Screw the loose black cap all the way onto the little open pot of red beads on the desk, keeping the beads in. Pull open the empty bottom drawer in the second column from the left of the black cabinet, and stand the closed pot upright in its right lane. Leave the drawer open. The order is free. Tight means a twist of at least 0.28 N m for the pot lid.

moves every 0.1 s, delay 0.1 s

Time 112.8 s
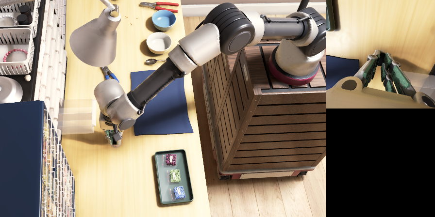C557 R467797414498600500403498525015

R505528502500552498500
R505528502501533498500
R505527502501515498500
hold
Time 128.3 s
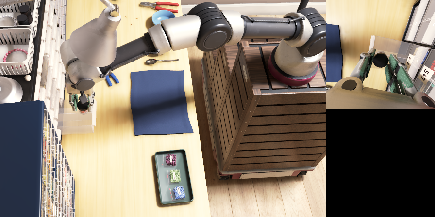C557 R436777437494600499400494498038

R486499510501495501500
hold
hold
hold
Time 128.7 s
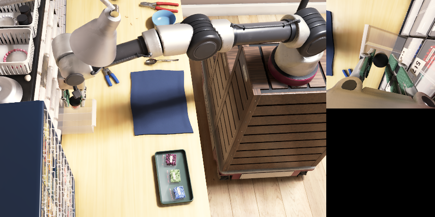C557 R432777439493600500400493493038

hold
R502498501
hold
R501499502
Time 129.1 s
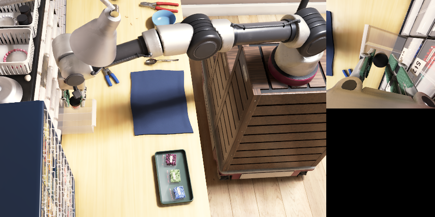C557 R432777439493600500400493493038

R501503502
R502508503
R503515504
R502518505
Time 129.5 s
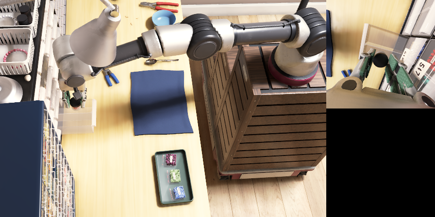C557 R433781440493600500400493493038

R502516504
R501510503
R501505502
R501504502
